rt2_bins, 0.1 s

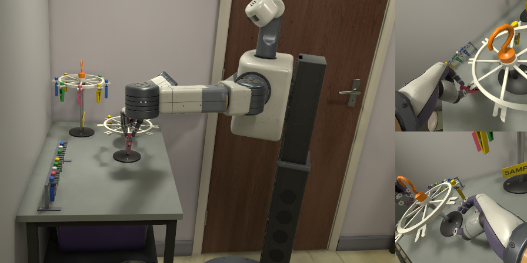R 567 -68 72, -43 80 -41, 88 47 -1, 44, tips 15 17 124, 24 76 125, 7 76 126, -10 40 66, -21 39 60. L 486 145 157, 1 11 -99, -91 -41 -6, 2, tips 16 -34 124, 16 -59 125, 7 -44 67, -10 -42 59, -22 -40 54. Base. Camera -22 1523 748, 17 -92 -36, -97 -22 10

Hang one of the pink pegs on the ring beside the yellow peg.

0 128 128 128 128 128 128 140 128 128 128 128 128 128 128 128 128 128 128 128 128 128 128 128 127 128 131 129 126 255 128 128 128 128 128 128 128 128 128 128 128 128 128 128 128 128 128 128
